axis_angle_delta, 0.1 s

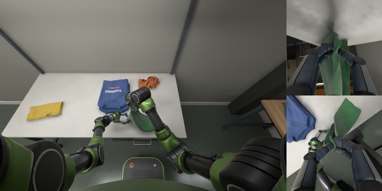R 463 70 1113, 1 0 -100, -56 -83 0, 0, tips 0 -8 145, 12 8 146, -12 6 143. L 469 128 867, 0 -82 -58, 96 -16 23, 1, tips 0 12 146, 12 -6 147, -12 -6 147. Base. Head 0 57. Camera 104 2 1831, 54 0 -84, 0 -100 0

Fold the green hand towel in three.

right position: 0.3 -4.3 1.7; rotation: -0.05 -0.92 -0.38 1.3; thumb: 0.0 2.7 -1.7; index: 0.0 -2.1 -1.1; middle: 0.0 -1.7 -0.8
left position: 0.0 -1.1 2.9; rotation: 0.85 -0.49 -0.18 5.6; gripper: 0.0; thumb: 0.0 -3.2 -1.9; index: 0.0 2.4 -1.4; middle: 0.0 2.5 -1.4
